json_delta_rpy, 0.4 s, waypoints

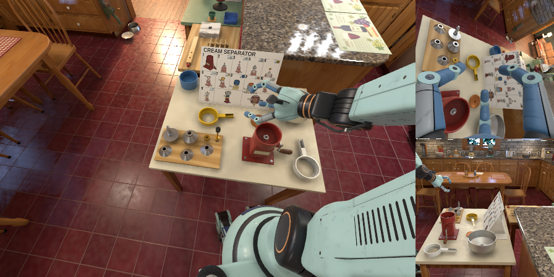R 368 -8 376, 66 50 -57, 71 -65 26, 66, tips 0 -48 147, 32 19 147, -32 19 147. Base. Camera 36 201 795, 47 -7 -88, -15 -99 0

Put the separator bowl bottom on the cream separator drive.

{"arm": {"position": {"x": 35.7, "y": 89.3, "z": -9.5}, "rotation": {"roll": -14.4, "pitch": 3.1, "yaw": 8.4}, "grip": 0.30, "thumb": {"thumb_x": 0.0, "thumb_y": 16.8, "thumb_z": -0.9}, "index": {"index_x": -11.0, "index_y": -6.1, "index_z": -2.0}, "middle": {"middle_x": 11.0, "middle_y": -6.1, "middle_z": -2.0}}, "base": {"forward": -0.7, "left": 0.1, "turn_left": 0.0}}
